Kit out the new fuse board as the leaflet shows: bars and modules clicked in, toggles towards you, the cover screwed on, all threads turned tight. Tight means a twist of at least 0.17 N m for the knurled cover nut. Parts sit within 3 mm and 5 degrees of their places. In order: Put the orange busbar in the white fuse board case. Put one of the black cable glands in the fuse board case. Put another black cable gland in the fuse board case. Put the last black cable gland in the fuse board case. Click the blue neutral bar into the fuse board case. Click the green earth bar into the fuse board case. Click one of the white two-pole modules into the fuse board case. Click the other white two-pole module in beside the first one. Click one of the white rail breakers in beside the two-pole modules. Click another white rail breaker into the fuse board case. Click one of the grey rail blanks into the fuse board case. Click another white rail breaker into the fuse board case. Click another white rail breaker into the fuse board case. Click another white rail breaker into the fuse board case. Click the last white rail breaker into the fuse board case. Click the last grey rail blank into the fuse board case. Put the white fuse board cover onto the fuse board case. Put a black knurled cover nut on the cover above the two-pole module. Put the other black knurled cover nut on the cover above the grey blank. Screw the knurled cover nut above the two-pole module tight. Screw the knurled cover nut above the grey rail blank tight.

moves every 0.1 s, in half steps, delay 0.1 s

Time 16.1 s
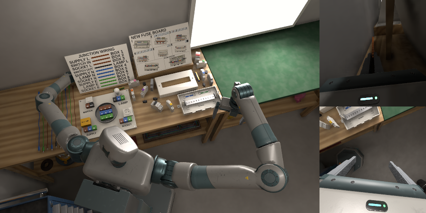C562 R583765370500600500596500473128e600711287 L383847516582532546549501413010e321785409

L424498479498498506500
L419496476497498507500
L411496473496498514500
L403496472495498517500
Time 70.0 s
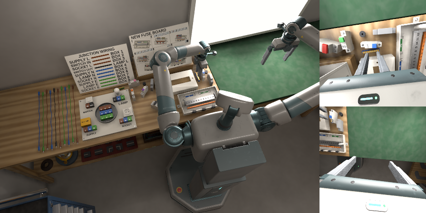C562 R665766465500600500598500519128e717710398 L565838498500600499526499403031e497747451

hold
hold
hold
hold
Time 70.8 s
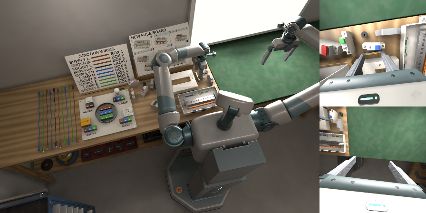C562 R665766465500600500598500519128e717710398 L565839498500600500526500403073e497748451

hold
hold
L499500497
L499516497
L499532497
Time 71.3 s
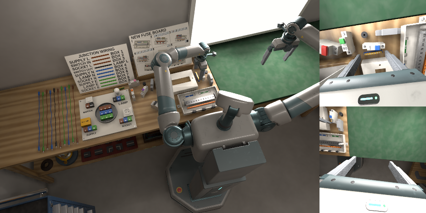C562 R665766465500600500598500519128e717710398 L565840498500600500526500403094e497749452

L499548497500498500500
L497552497
L497538497
hold
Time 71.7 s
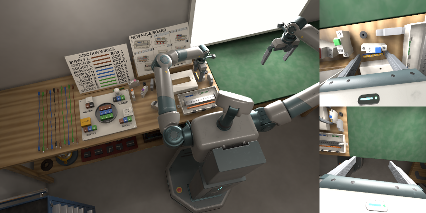C562 R665766465500600500598500519128e717710398 L565847498500600500527500404094e498753452

hold
L499500497
hold
hold
L499498497500500500460
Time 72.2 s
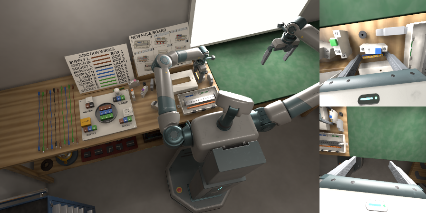C562 R665766465500600500598500519128e717710398 L565849498500600500527500404094e498754452

L499498497500500500460
L499498497500500500460
L499498497500500500490
L499488497500500500490
L497472497500498500490
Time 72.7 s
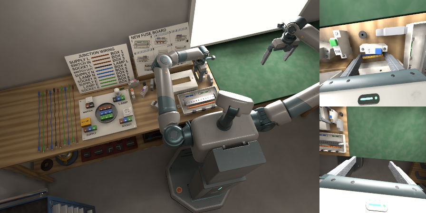C562 R665766465500600500598500519128e717710398 L565848498500600500527500404084e498754452

L495438487503488499500
L487400469504468500500e475418481
L478376445506444500500
L467370423506422500500
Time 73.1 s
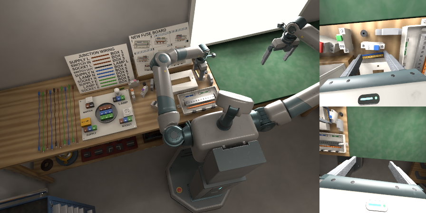C562 R665766465500600500598500519128e717711398 L564836495500600502539502408084e494744450

L461392407507406499500
L458426400508398497500
L455460396508394497500
L455482396509394495500e465420455
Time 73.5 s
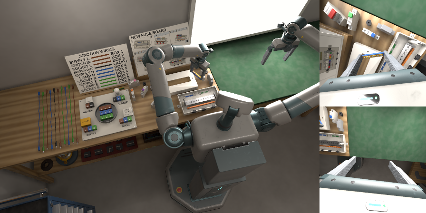C562 R665766464500600500598500519128e717711398 L558823481499600507580505440084e486726442

L455504396509392495500
L456528394509392493500
L458562400510398491500
L462598410510408491500
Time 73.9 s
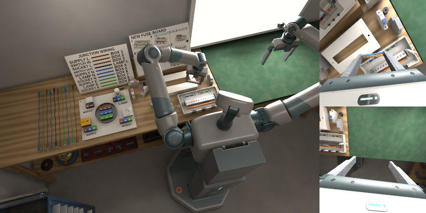C562 R665766464500600500598500519128e717710398 L551826465497599512600504492084e482716437

L469610430508430492500
L481600453502454494500e521540526
L489568474502476496500
L497538486
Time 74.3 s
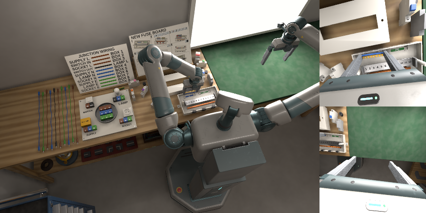C562 R665766465500600500598500519128e717711398 L547842457496599513597500523084e485721440

hold
hold
hold
hold
L497504501498498499500
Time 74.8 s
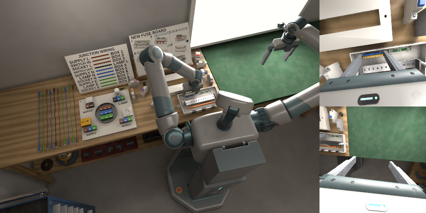C562 R665766465500600500598500519128e717711398 L547844456496599514597500525084e485722440

L497510501
L497514501
L498514499
L494510498
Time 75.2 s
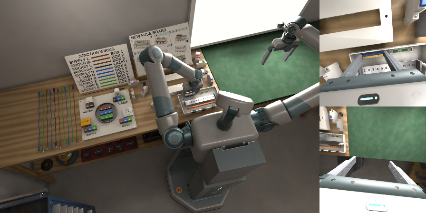C562 R665766465500600500598500519128e717711398 L547845457497599513597500526084e485723441

L491506496
L492504492498500499500
L496504490492500499500
L500504494482500497500
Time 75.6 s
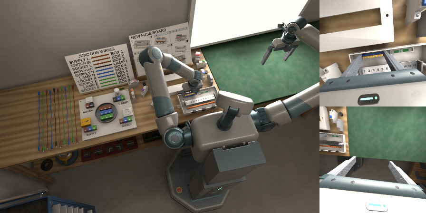C562 R665766465500600500598500519128e717711398 L547846456497599513597499525084e484724441

L499506497474500494500
L500512500476500494500
L500520500
L500526500
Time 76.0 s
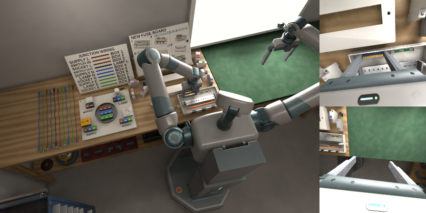C562 R665766465500600500598500519128e717711398 L547847456500600500597500525084e480729442

L498534499
L498534499
L499530497
L499514497e509502504
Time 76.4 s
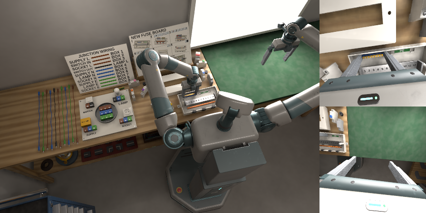C562 R665765464500600500598500519128e717711398 L547848456500600500597500525084e480730442

L499498497e503494499
L499494497e501492498
hold
L499494497500500500500
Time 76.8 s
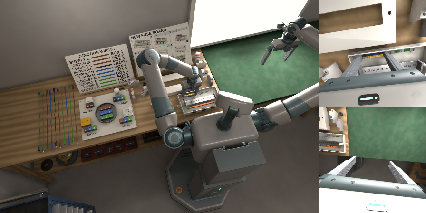C562 R665766465500600500598500519128e717711398 L547848456500600499597500525084e481729442

hold
hold
hold
L498494499500500500510
L498496499500500500509
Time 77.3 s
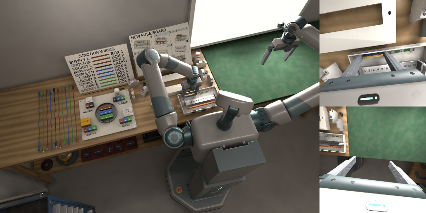C562 R665765465500600500598500519128e717710398 L547848456500600500597500525084e481728442

hold
L499498497
L499482497
L496458498500502500500
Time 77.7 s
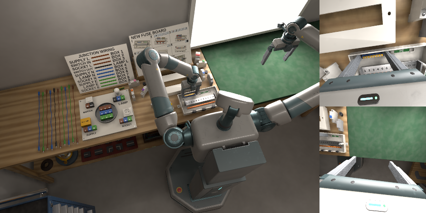C562 R665766465500600500598500519128e717710398 L547847456500600499597500526093e480728442

L480416500500512500500
L458382502500526500500
L418366509500554500500
L380374512500580500500
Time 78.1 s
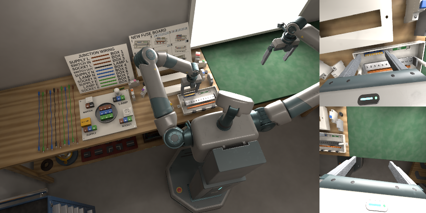C562 R666766465500600500598500519128e717710398 L544834457500600500598500518093e472721435

L350408517498600499500e353500412
L336446518498610499500e354526414
L329474519498614499500e364544416
L329490519500616500500e374554418
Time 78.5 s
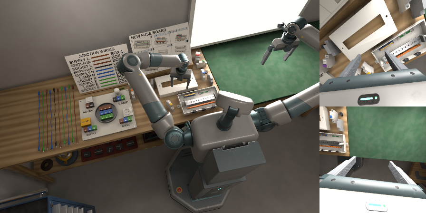C562 R665765465500600500598500519128e717711398 L522820460500600499595499467093e449722421

L331496520500614500500e382566420
L334498519502614501500e384594420
L334500519502612501500e392620426
L333502516501612503500e406614425
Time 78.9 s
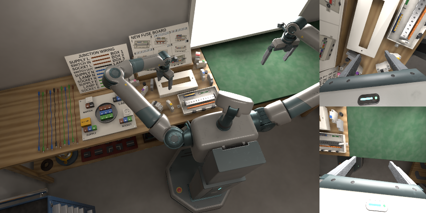C562 R665766465500600500598500519128e717711398 L496819464501600499558499419093e430735408

L333502516501608503500
L336500518499608502500
L341498517499606502500
L343498516500606500500
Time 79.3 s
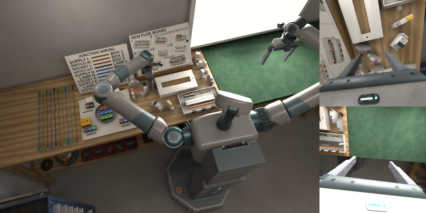C562 R665765465500600500598500519128e717711398 L470820467500600499504499400093e420747397

L345500517502606501500
L343500518502606501500e478520460
L344498519502608501500e484516471
L344498519502606501500e489512480
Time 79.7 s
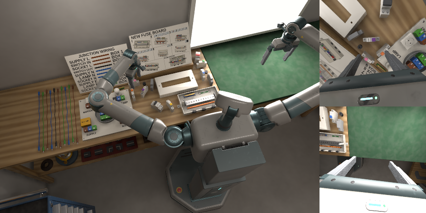C562 R665765465500600500598500519128e717711398 L446820470501600500450500413093e415751390

L349500519502606501500
L361512515502596501500
L382528513501582503500
L418564509501556503500
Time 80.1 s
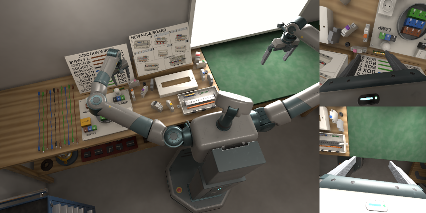C562 R665765465500600500598500519128e717711398 L423821473502600500412501452093e414754388

L454596507501534503500
L481602503
L493586501
L498554499
